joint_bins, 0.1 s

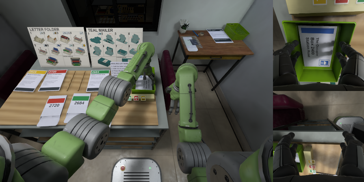R joints 1 -31 83 67 63 -152 -117, 457 -206 108, 9 0 -100, -100 0 -9, 126, tips 19 -73 146, 18 74 146, -18 74 146, -18 -74 147. L joints -24 49 31 11 38 -113 -32, 627 -50 74, -3 -1 -100, 6 100 -1, 111, tips 18 64 147, 18 -63 147, -18 -63 147, -18 63 147. Torso joints 725. Base. Head 0 55. Camera 106 -1 710, 57 0 -82, 0 -100 0

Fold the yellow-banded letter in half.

128 128 128 128 128 128 128 255 128 128 128 128 128 128 128 128 128 128 128 128 129 118 145 128 134 119 122 231 128 128 128 128 128 128 128 128 128 128 128 128 128 128 128 128 128 128
